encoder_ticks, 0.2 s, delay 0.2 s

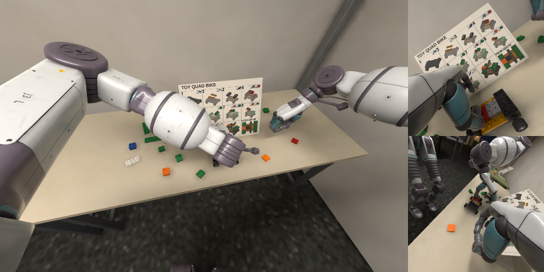R joints 117 59 -100 92 126 -69 -83, 682 -290 127, 1 0 -100, -27 96 0, 0, tips 23 50 131, 30 66 135, 9 55 79. L joints 117 22 -117 125 32 -94 125, 607 -28 66, 17 3 -98, -96 -21 -18, 23, tips 24 -28 134, 25 -88 136, 9 -55 93. Torso joints 419. Base. Head 6 51. Camera 218 8 606, 63 7 -77, 11 -99 0
3374,2719,906,3096,3480,1258,1101,0,23,50,131,30,66,135,9,55,79,3384,2302,722,3465,2415,978,3468,23,24,-28,134,25,-88,136,9,-55,93,419,0,0,2048,2119,2625

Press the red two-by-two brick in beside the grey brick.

3374,2718,906,3095,3481,1257,1101,0,25,57,128,31,59,130,9,55,84,3373,2303,715,3455,2399,989,3464,23,24,-28,134,25,-89,135,9,-55,92,419,0,0,2048,2119,2625
